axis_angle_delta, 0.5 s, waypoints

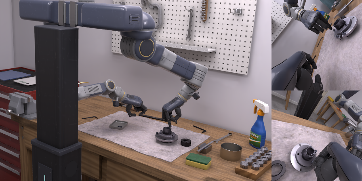R 491 -129 74, 0 0 -100, -78 62 0, 0, tips 21 44 80, 18 47 124, 6 44 74, -10 40 66, -22 39 60. L 495 70 72, 42 1 -91, -61 74 -27, 8, tips 17 -30 106, 18 -64 108, 7 -43 74, -10 -40 66, -21 -39 60. Base. Camera -932 -956 677, 78 57 -26, 60 -80 4

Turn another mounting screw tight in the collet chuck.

right position: -0.4 0.5 -1.3; rotation: -0.31 -0.02 -0.95 0.3; thumb: 0.0 0.0 0.0; index: 0.0 0.0 0.0; middle: 0.0 0.0 0.0; ring: 0.0 0.0 0.0; little: 0.0 0.0 0.1
left position: 0.0 0.0 0.0; gripper: 0.9; thumb: 0.0 0.0 0.0; index: 0.0 0.1 0.0; middle: 0.0 0.0 0.0; ring: 0.0 0.0 0.0; little: 0.0 0.0 0.0
base: 0.0 0.0 0.0
